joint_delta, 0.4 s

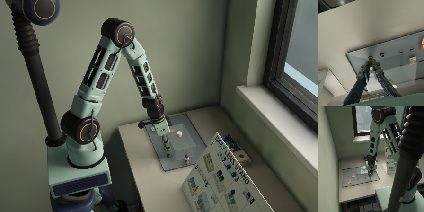R joints -29 31 -8 136 -25 3 49, 393 118 63, 21 -1 -98, 2 100 -1, 11. Torso joints 385. Base. Camera 63 -978 1110, 22 79 -58, 96 -29 -4

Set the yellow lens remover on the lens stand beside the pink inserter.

R601425586486521592452497 B500500500
